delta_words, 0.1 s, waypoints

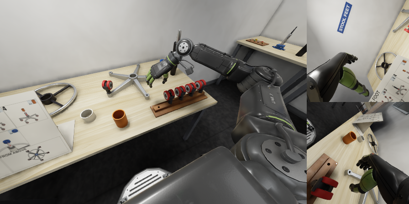R 22 357 462, -8 95 29, -94 2 -34, 62, tips 15 8 124, 21 85 125, 4 85 125, -12 86 122, -27 88 109. L -516 72 183, -51 82 25, 6 33 -94, 96, tips 15 12 123, 21 -106 124, 4 -106 125, -13 -107 122, -28 -104 102. Base. Head -25 48. Camera 516, 0 74 67, 100 0 0

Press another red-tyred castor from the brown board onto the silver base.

R right 46 down 9 near 10 tipnear 3 ccw 3 open 1t500499500i500501500m500500500r500500500l500501500 L left 1 down 1 tipaway 0 B501500500 E505499
